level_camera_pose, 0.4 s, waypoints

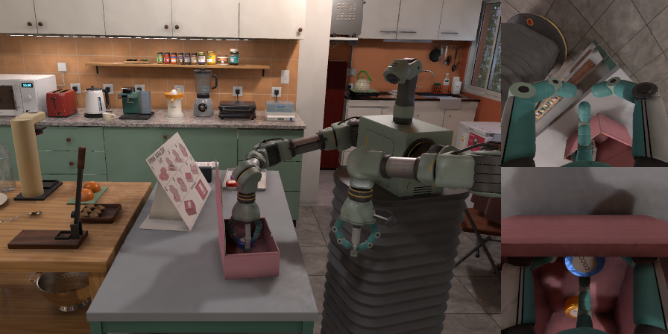R -4 672 1249, -1 100 0, 93 1 -37, 53, tips 0 -35 146, 30 17 146, -30 17 147. L 283 542 968, 0 100 0, -26 0 -97, 23, tips 0 20 133, 17 -10 133, -17 -10 133. Base. Camera 693, 1 31 95, 100 -2 0
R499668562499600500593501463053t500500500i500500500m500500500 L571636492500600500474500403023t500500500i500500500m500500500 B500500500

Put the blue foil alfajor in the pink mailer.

R499668562499600500593501463072t500486500i512507500m489507500 L571636492500600500474500403024t500501500i501500500
